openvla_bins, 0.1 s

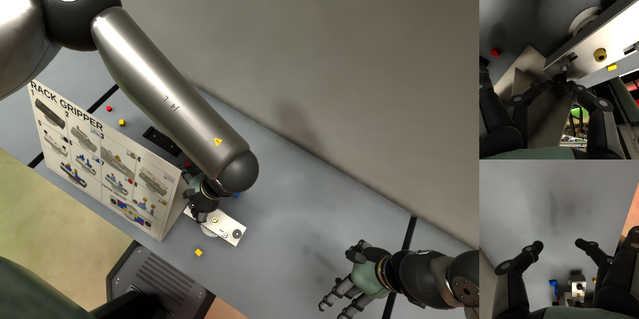R 252 257 553, -11 37 92, -52 77 -37, 52, tips 0 -35 145, 23 103 129, 0 34 147, -23 103 129. L -123 119 628, -43 39 81, 22 92 -32, 20, tips 0 19 145, 23 -103 129, 0 -18 147, -23 -102 129. Base. Camera 1582, 11 -36 -93

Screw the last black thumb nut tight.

128 128 128 128 128 128 105 128 128 128 128 128 128 128 128 128 128 128 128 128 128 128 128 128 128 22 128 130 128 128 128 128 128 129 128 128 128 128 128 128 128
